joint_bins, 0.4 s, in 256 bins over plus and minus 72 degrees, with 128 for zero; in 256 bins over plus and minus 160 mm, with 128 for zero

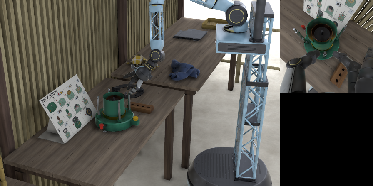R joints 0 63 26 119 23 -42 51, 692 254 220, 59 18 -79, 34 -94 4, 40, tips 0 -33 176, 30 125 157, 0 30 178, -30 124 158. Torso joints 811. Base. Camera 246 2767 1420, 14 -89 -43, -99 -15 0

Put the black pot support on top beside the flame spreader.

139 128 127 140 119 121 134 114 128 117 128 128 128 128 128 139 128 128 129 127 128 128 128 128
